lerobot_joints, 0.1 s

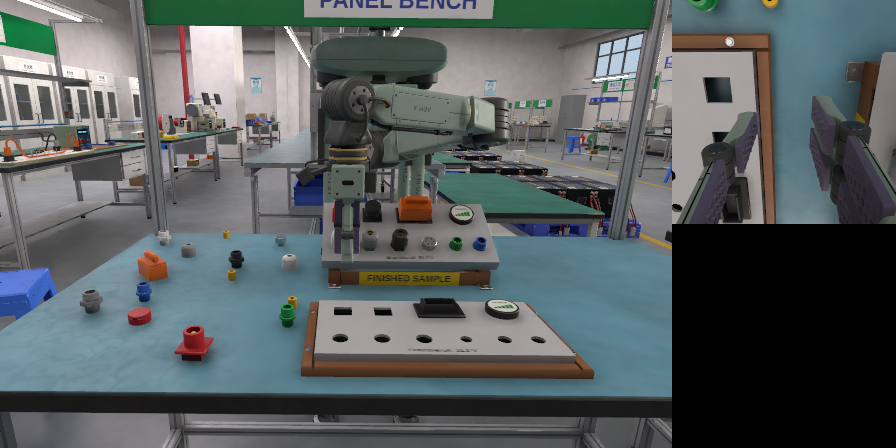R joints -38 102 83 97 78 95 31, 734 -103 108, 1 1 -100, -100 2 -1, 41. Torso joints 598. Base. Camera 1428 -127 336, -97 1 -26, 0 100 1
{"j1.pos": -38.0, "j2.pos": 102.0, "j3.pos": 83.5, "j4.pos": 96.9, "j5.pos": 77.7, "j6.pos": 95.0, "j7.pos": 30.9, "grip.pos": 34, "t1.pos": 598.4, "forward.pos": 0.0, "left.pos": 0.0, "turn_left.pos": 0.0}

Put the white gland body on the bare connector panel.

{"j1.pos": -33.3, "j2.pos": 102.0, "j3.pos": 82.9, "j4.pos": 98.9, "j5.pos": 77.2, "j6.pos": 95.0, "j7.pos": 24.1, "grip.pos": 34, "t1.pos": 598.6, "forward.pos": -0.2, "left.pos": 0.0, "turn_left.pos": 0.0}
